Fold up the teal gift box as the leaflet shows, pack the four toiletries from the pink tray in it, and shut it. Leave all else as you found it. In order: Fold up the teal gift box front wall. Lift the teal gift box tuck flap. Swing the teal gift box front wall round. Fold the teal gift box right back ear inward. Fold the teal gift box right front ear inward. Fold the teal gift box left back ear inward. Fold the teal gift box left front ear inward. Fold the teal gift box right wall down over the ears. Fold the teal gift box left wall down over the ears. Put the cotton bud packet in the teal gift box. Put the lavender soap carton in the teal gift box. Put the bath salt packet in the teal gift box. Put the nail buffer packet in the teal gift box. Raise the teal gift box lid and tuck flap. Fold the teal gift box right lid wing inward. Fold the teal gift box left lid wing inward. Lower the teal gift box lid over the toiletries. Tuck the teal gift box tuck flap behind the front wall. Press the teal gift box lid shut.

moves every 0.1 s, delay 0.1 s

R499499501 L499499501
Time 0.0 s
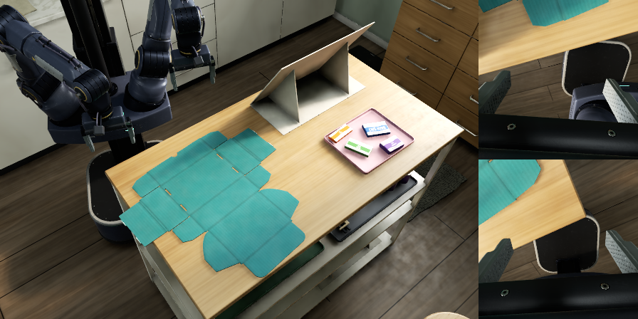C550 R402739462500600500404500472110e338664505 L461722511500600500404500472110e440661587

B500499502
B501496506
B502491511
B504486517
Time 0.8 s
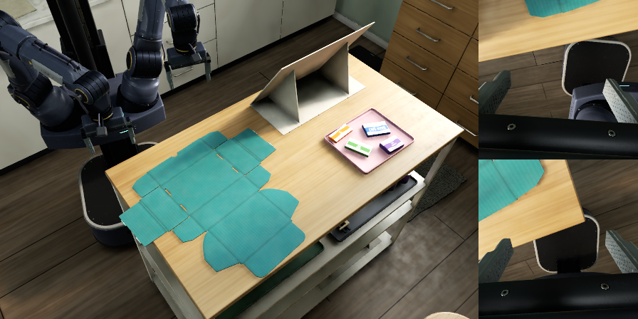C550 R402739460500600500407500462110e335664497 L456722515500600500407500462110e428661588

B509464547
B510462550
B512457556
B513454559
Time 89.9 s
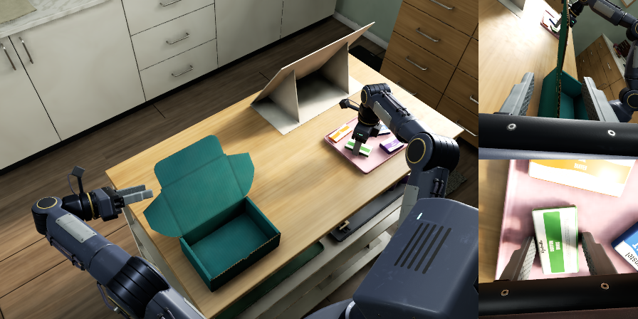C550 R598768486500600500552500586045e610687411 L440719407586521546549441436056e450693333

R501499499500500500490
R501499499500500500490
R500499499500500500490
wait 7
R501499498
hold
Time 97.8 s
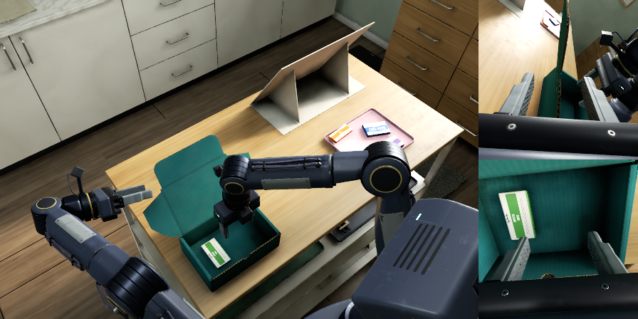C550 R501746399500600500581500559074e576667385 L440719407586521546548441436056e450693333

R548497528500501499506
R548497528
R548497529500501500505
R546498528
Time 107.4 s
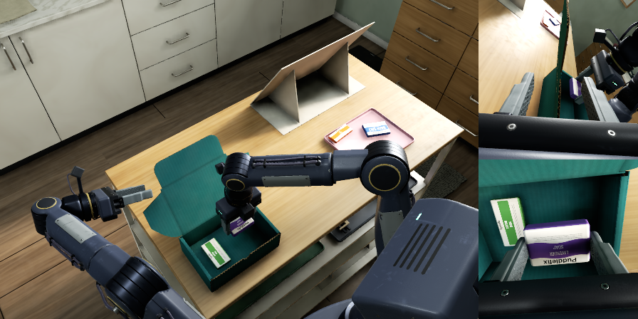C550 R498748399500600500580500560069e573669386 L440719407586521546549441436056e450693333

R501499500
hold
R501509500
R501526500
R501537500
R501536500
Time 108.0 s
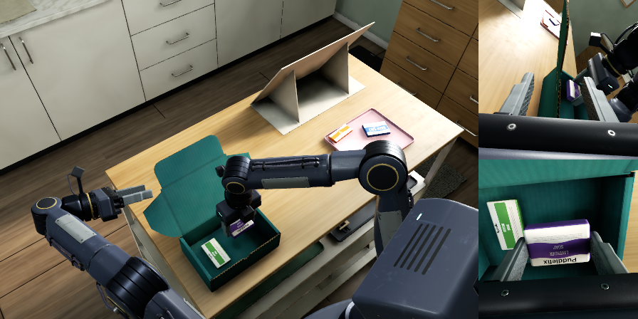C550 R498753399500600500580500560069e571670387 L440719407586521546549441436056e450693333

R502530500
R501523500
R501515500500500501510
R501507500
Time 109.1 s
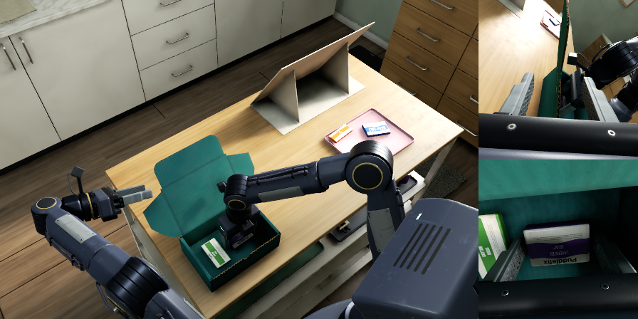C550 R498768400500600500580500560079e567673390 L440719407586521546549441436056e450693333

R502477499
R503456499
R507450500
R513457503500500500507
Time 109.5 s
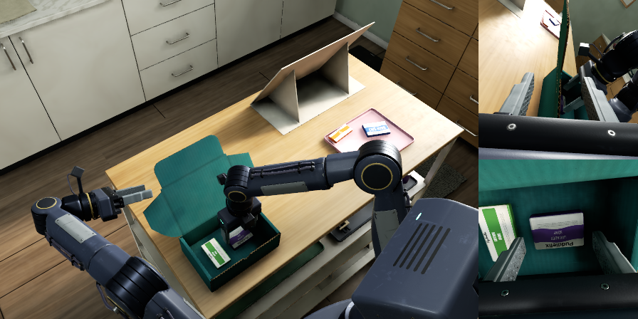C550 R499754400499600500580500560079e572669387 L440719407586521546548441436056e450693333

R524470511501502500500
R536483519503503501513
R543492525504504501500
R545495526504504502507
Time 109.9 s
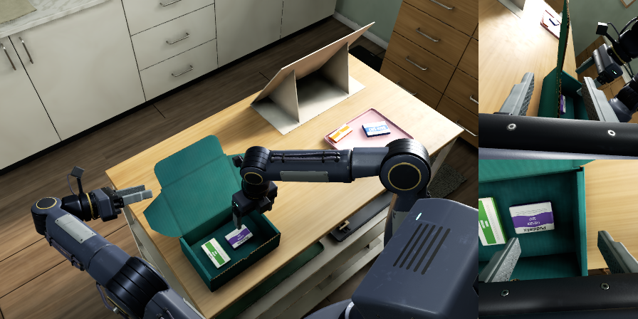C550 R512746407498600504582499557092e585665384 L440719407586521546548441436056e450693333

R547496527503504502500
R546497527503504501500
R545498530504504501500
R541500533504504501500
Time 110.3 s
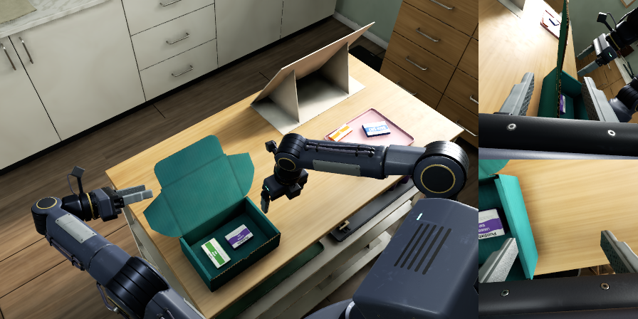C550 R531745419496599509586499552098e600662379 L440719407586521546548441436056e450693333

R540501536504504501500
R538502536504504502500
R539502537504504502500
R538502537504504501500
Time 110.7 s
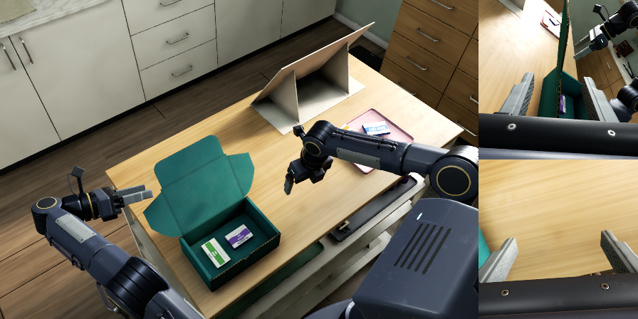C550 R547746435494599515589499546098e607662377 L440719407586521546549441436056e450693333

R538503538504504501500
R537503537504504502500
R538502538504504502500
R538502538504504501500
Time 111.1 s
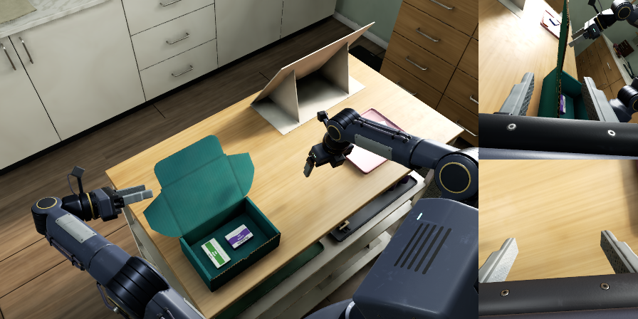C550 R563747452492598520591499541098e610663379 L440719407586521546549441436056e450693333

R538503538504505501500
R538503537504505502500
R539502538504504502500
R538502537504504501500
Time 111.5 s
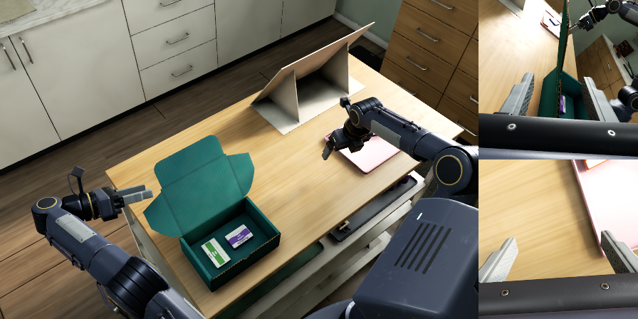C550 R579748468492596526594499535098e611665384 L440719407586521546549441436056e450693333

R538502537505504501500
R538502537505504502500e507513520
R538502537504504502500
R539502538504504502500
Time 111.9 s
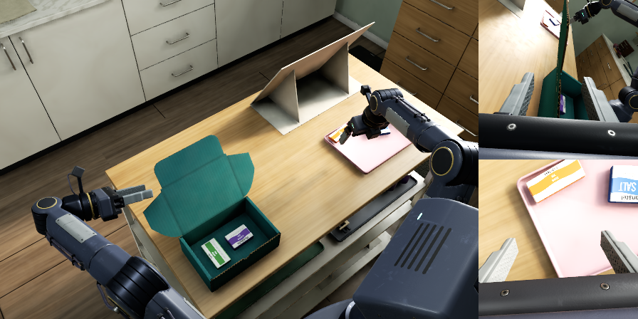C550 R595749484491594532596499529098e613671392 L440719407586521546549441436056e450693333

R537502537504504501500
R537502537504504501500
R537502537505504501500
R536502535504504502500
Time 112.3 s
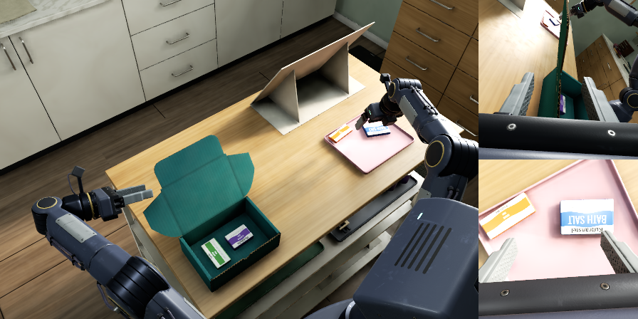C550 R611751501491592537597500524098e616680402 L440719407586521546549441436056e450693333

R523501521503503501500
R508500506
hold
hold
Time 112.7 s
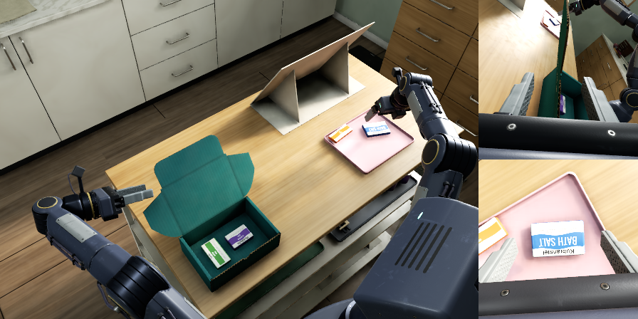C550 R617751507491591540598500522098e617684406 L440719407586521546549441436056e450693333

hold
hold
R499498499
R498498498
hold
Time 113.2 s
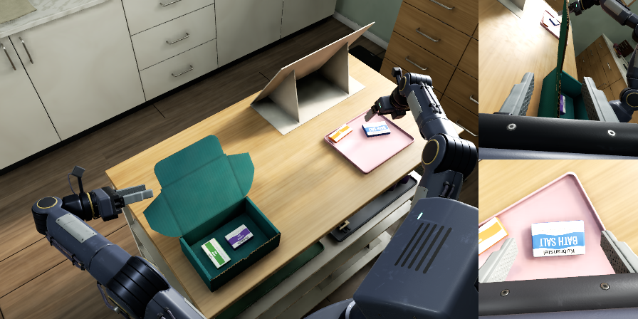C550 R617751507491591540598500521098e617684406 L440719407586521546549441436056e450693333

hold
R500499499
hold
R500505499497500500500
R500518499492502499500
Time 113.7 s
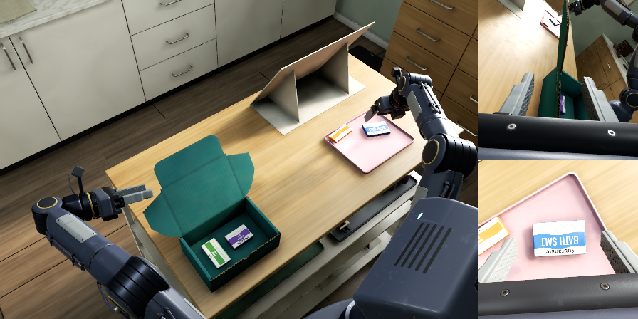C550 R617752506491592538598500521098e617684407 L440719407586521546549441436056e450693333

R500528499490502498500
R499528499492501498500
R499522499495501499500
R500518499
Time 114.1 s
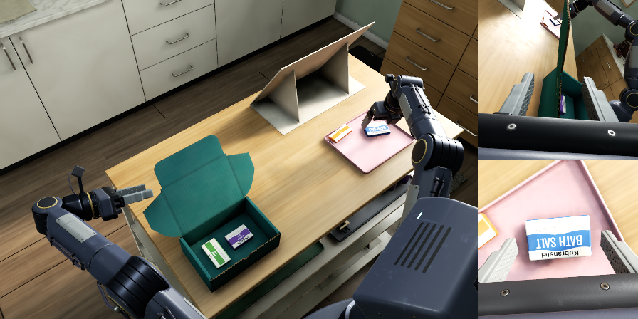C550 R616763506494596527598501519098e614692413 L440719407586521546549441436056e450693333

R501513499
hold
hold
hold
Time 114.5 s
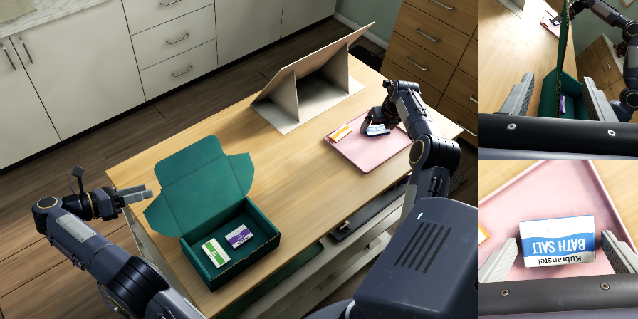C550 R617767506494596527598501519098e615693414 L440719407586521546549441436056e450693333

R500499499500500500460
R500499499500500500460
R500499499500500500460
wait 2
R500499499501500500460
R500499499501500500490
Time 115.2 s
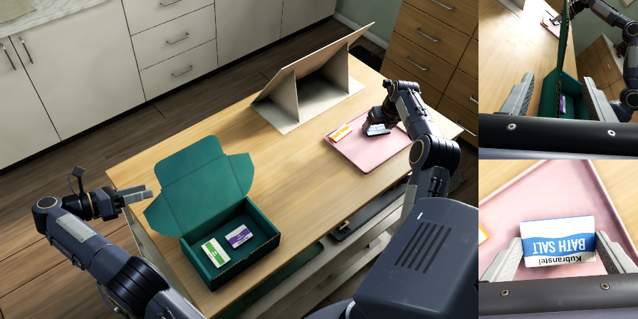C550 R617767507494596527598501519084e615693414 L440719407586521546549441436056e450693333

R500499499500500500490
R500499499500500500490
hold
hold
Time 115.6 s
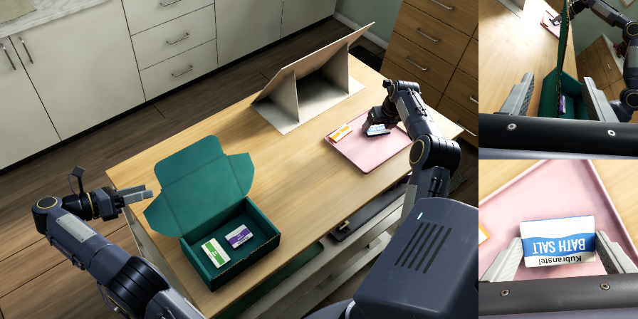C550 R617767506494596527598501519084e615693414 L440719407586521546549441436056e450693333

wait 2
R500481492500499499500
R500464483
R501459470500498500500
R501467460500497501500
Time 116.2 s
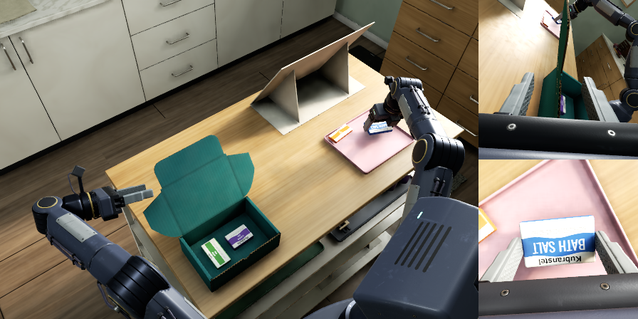C550 R617758502495596527598500520084e615684407 L440719407586521546549441436056e450693333

R499472456500496500500
R495476455499496500500
R485482457499496500500
R474488461499495500500
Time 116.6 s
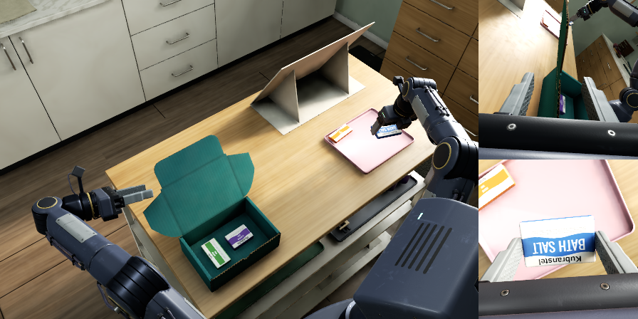C550 R615746484493596527597500525084e617670389 L440719407586521546549441436056e450693333

R464494465499495500500
R458498467500496500500
R455499468500496500500
R455498468500496501500
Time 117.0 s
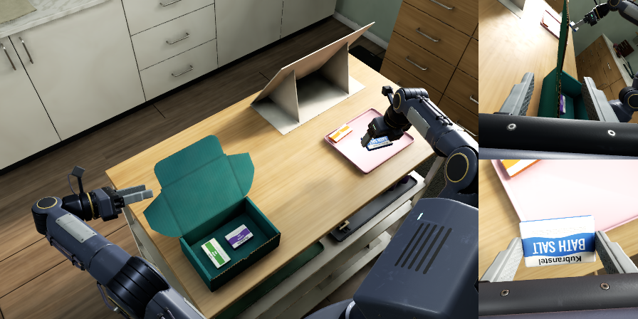C550 R600745469492596527595499531084e616664378 L440719407586521546549441436056e450693333

R456498469499496501500
R456499469499496500500
R456499469500496500500
R455499468500496500500
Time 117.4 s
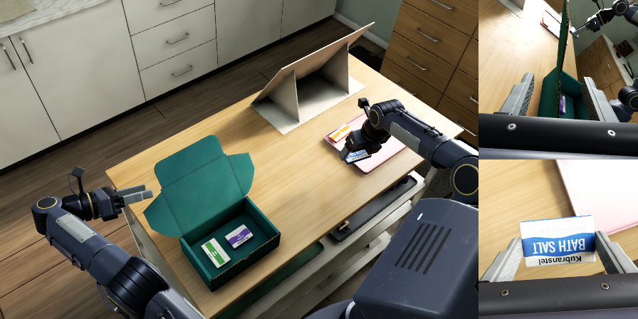C550 R581744456490596525593500537084e616662372 L440719407586521546549441436056e450693333

R457499468500496500500
R457499469500496501500
R456499469500496501500
R456499469499496500500
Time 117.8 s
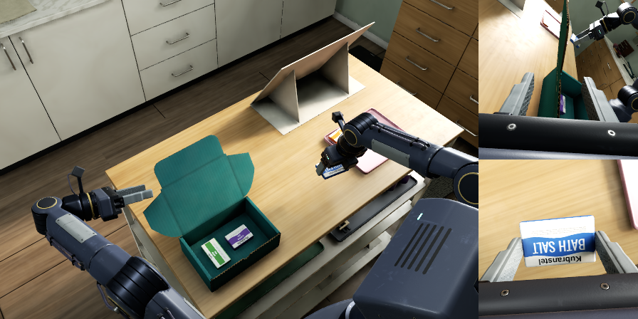C550 R561744443488596525591500542084e615661370 L440719407586521546549441436056e450693333

R456499468499496500500
R456499468500496500500
R457499469500496500500
R456499469500496501500
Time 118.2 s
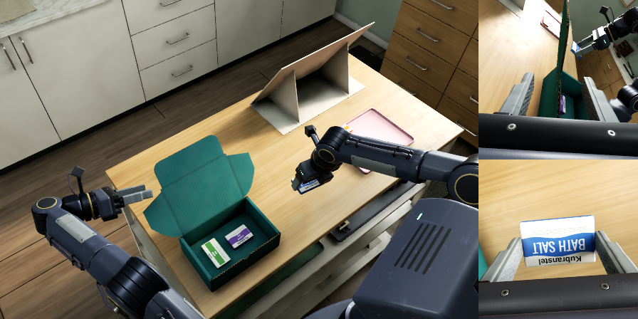C550 R543744430488596524588499547084e610661374 L440719407586521546549441436056e450693333

R456499469500495501500
R457499469500495500500
R456499468500496500500e474504515
R456499468500496501500
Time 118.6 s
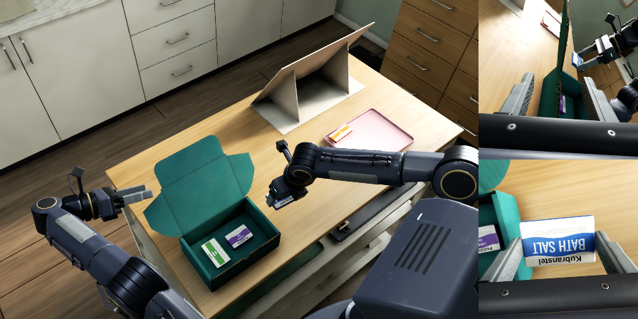C550 R524744416486596524585499553084e601662379 L440719407586521546549441436056e450693333

R456500469500496501500
R455501469500496501500
R458507472500496500500
R462511476500496500500
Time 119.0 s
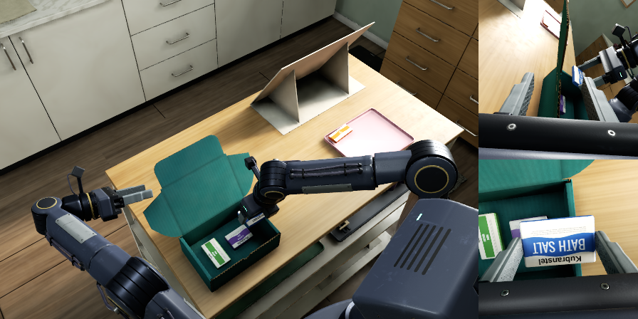C550 R504744403484596523582500557084e586664383 L440719407586521546549441436056e450693333

R476509485
R492503495
hold
R502499500
